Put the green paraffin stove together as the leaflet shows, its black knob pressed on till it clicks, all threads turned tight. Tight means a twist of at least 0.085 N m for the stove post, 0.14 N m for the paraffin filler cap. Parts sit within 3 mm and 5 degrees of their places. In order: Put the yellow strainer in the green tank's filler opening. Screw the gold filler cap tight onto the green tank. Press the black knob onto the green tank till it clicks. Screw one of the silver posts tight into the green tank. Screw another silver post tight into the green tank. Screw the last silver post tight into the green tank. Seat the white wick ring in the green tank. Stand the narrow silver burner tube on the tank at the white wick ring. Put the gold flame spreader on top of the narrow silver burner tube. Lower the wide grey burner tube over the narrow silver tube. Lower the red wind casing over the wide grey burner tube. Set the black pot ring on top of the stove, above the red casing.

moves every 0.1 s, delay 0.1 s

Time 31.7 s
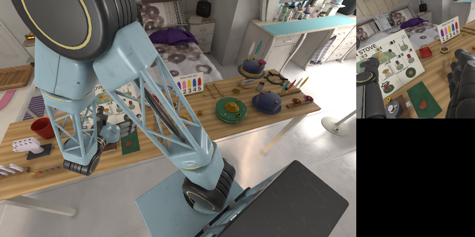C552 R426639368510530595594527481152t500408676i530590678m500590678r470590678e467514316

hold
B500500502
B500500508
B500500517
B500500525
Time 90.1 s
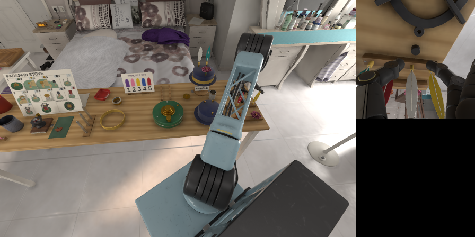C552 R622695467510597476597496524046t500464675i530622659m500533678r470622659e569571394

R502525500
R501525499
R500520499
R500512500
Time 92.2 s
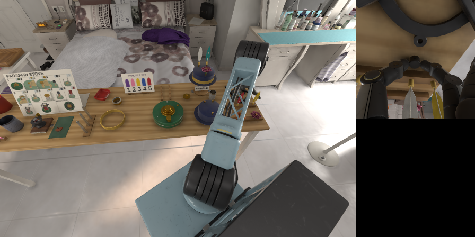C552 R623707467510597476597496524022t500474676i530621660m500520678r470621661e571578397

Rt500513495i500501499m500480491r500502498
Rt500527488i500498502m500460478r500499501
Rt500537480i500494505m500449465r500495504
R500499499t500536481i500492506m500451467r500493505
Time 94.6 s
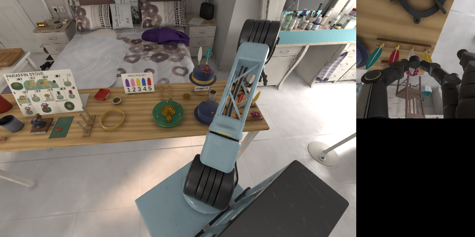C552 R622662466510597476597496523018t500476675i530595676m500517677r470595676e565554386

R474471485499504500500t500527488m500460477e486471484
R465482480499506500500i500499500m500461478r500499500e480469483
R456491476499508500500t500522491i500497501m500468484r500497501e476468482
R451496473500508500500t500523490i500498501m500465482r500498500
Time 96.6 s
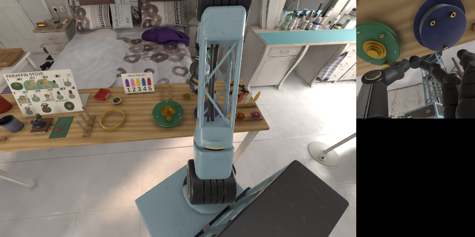C552 R524654434496597474595495469017t500477675i530595676m500517677r470594677e523518358

R447504514500508501500
R453509512500507500500
R463519509500506500500
R473529507500504501500e492514518
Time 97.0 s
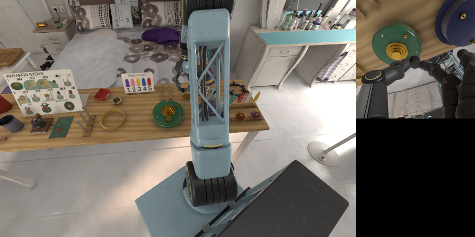C552 R501657439494596475591495458017t500477675i530595676m500517677r470594677e512522364

R484539504500502501500e497517521
R493545502
R498544500
R500536500
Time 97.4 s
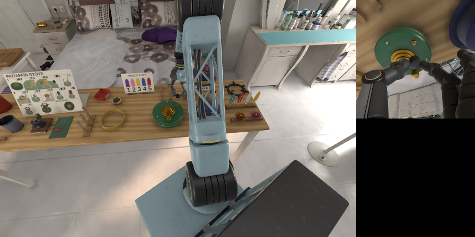C552 R496675440493596474590495456017t500477675i530595676m500517677r470594677e511530373

R501525500
R501514500501501500500
R500507500t500532484i500499500m500452469
Rt500528487i500496502m500458475r500497501
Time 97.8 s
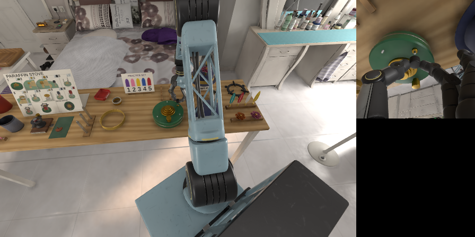C552 R497682441492596475590496456017t500477675i530594676m500517677r470594677e510534377

Rt500523491i500492503m500465482r500494502
Rt500517494m500472487
Rt500515495i500499501m500475489r500498501
R500501500t500516494i500503499r500502499
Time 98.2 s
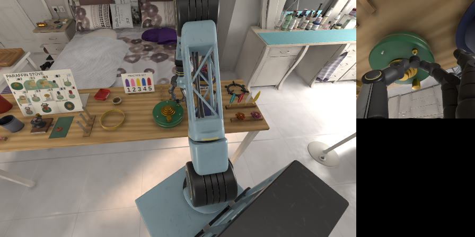C552 R497683440492596475590496456018t500476675i530588679m500517677r470589678e510534377

R500503500i500505498r500503499
R500506499i500504498r500503498
R500508499
R501509499
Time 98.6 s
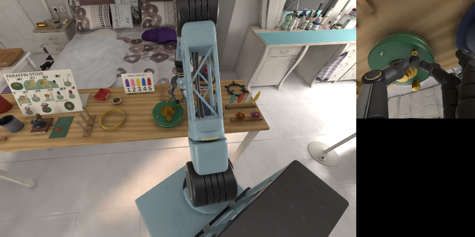C552 R497685440492596475590496456018t500476675i530593677m500517677r470592677e510535378

R501509500
R500507500i500501500r500502500
R500505500
R500503500
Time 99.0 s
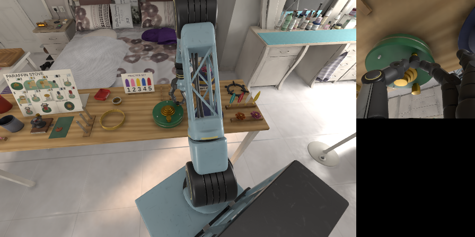C552 R497688440492596475590496456018t500476675i530594676m500517677r470595676e510536379

hold
hold
hold
R500502500
R500504500
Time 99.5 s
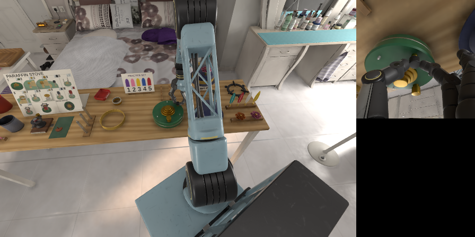C552 R497689440492596475590496456018t500476675i530594677m500517677r470595677e510537380

R500506500
R500507500
R500509500
R500512500t500520492m500470485
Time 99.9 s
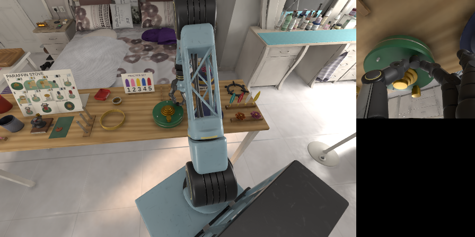C552 R497690441492597475590496456018t500476675i530594677m500518677r470595677e509538381

R500513499t500523490m500464481
R500513499t500527488m500459478
Rt500530486m500455474
R501512500t500533484m500451470
R501509500t500534483m500449468
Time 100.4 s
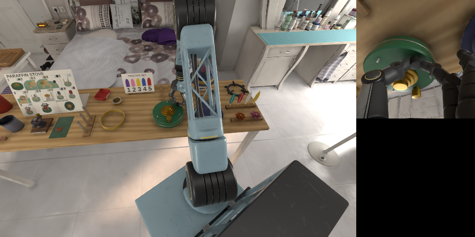C552 R497691441492597475589496456017t500478674i530594677m500518676r470595677e509538382

R501505499
R501501499
R501497499e504497498
R501495500
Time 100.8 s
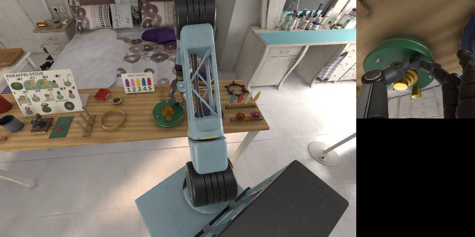C552 R497690440492596475590496456017t500477674i530594677m500518677r470595677e510537380

R501495500
R499495500
hold
R500498500
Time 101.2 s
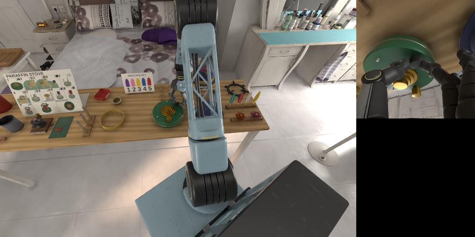C552 R497689440492596475589495456017t500477674i530594677m500517677r470595677e510537380

hold
Rt500527488m500460478
R500499500t500509497m500485495
R500501500t500499500m500499500
Rm500500499
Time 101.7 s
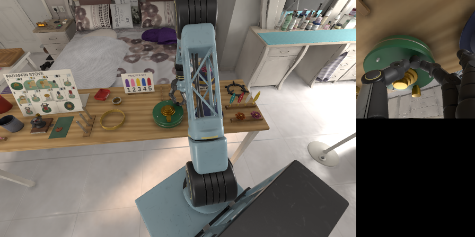C552 R497690440492597475589495456019t500476675i530594677m500518678r470595677e510537380

Rt500500499m500500499
Rt500500499m500500499
Rt500498500m500501500
Rt500492500i500510495m500508500r500510495
Rt500490501i500519490m500511500r500517491
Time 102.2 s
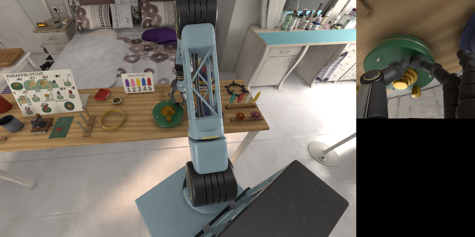C552 R497690440492596475590496456024t500474675i530594677m500521677r470595676e510537380

Rt500493501i500523486r500519489
R500499500t500497501m500505501r500516489
R500491500t500500501i500511491m500501501r500512491
R500481500501499500500i500508493r500510491
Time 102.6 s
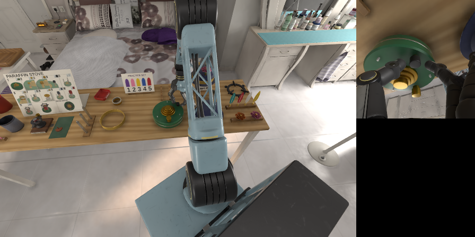C552 R497690440492596475590496456042t500466676i530617663m500531678r470615665e510537380

R496471498503496501500t500501500i500506495r500507494
R489467496505493502500
R480471492510488502500i500502498r500503498
R471478489514482502500
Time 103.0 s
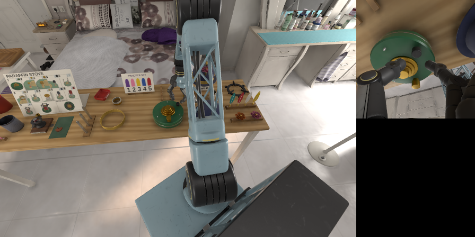C552 R494678439492598480592500462040t500467676i530624657m500531678r470624657e510527370

R461480485519476502500
R456479484522473502500
R453477482523470501500
R451478482522470500500
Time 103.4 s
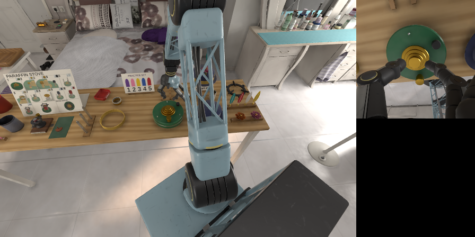C552 R478669434491599505600509498040t500467676i530624657m500531678r470625657e507515352

R449482483519470498500e493483467
R449486483515470497500e491489475
R448491483511469496500
R447495483507469495500
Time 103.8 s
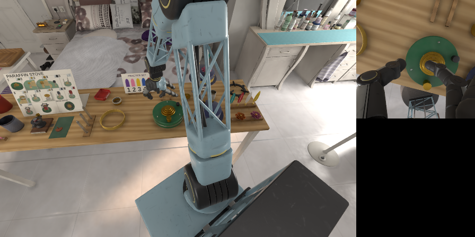C552 R457662427487596525590501543040t500467676i530624657m500531678r470625657e503510341

R446498484505470495500
R447499484504470495500
R447500483503469495500
R447500483503469495500
